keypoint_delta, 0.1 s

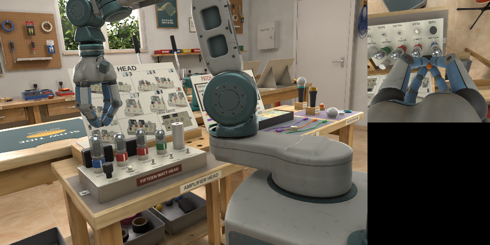R -227 128 681, -1 100 1, -97 -1 23, 15, tips 0 -15 157, 17 0 157, 0 18 158, -17 0 157. Base. Camera 306, -1 22 98, 100 7 0

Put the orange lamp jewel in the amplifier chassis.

R541508479489500499518501497t500508496i488500494m500486493r512500494 B500500500
